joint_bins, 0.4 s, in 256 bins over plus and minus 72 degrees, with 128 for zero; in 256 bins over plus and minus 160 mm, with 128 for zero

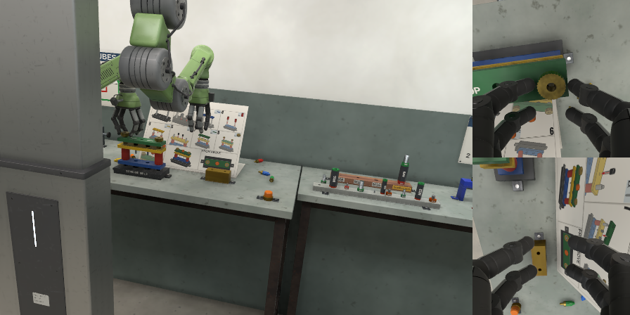R joints 0 -26 76 65 117 152 118, 454 -198 187, 0 0 -100, 100 -2 0, 36, tips 19 -26 146, 18 26 146, -18 25 146, -18 -25 146. L joints -23 -27 63 78 117 151 41, 400 63 152, 0 0 -100, 16 99 0, 36, tips 19 25 147, 18 -26 146, -18 -26 146, -18 25 146. Torso joints 791. Base. Camera -844 -605 499, 94 18 -30, 22 -97 7

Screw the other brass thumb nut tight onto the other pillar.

128 128 128 128 128 128 128 73 128 128 128 128 128 128 128 128 128 128 128 128 131 124 128 132 128 128 211 72 128 128 128 128 128 128 128 128 128 128 128 128 128 128 128 128
